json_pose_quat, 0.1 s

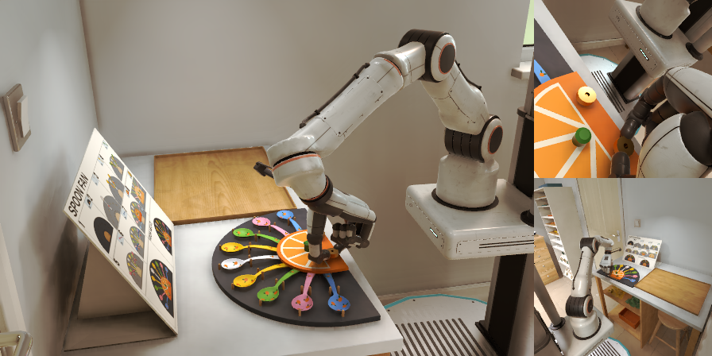R 493 299 28, 2 -2 -100, -84 -54 -1, 8, tips 23 45 154, 26 85 156, 9 62 91, -14 58 81, -31 59 74. Base. Camera 732 1252 627, -10 -91 -39, -99 12 -2
{"arm": {"position": [0.493, 0.299, 0.028], "rotation": [0.002, 0.877, -0.480, 0.013], "gripper": 0.008, "thumb": [0.023, 0.045, 0.154], "index": [0.026, 0.085, 0.156], "middle": [0.009, 0.062, 0.091], "ring": [-0.014, 0.058, 0.081], "little": [-0.031, 0.059, 0.074]}, "base": [0.000, 0.000, 0.000]}

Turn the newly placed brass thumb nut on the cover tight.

{"arm": {"position": [0.493, 0.300, 0.027], "rotation": [-0.002, 0.767, -0.642, 0.006], "gripper": 0.000, "thumb": [0.025, 0.051, 0.152], "index": [0.026, 0.081, 0.154], "middle": [0.009, 0.063, 0.090], "ring": [-0.014, 0.060, 0.080], "little": [-0.030, 0.059, 0.072]}}
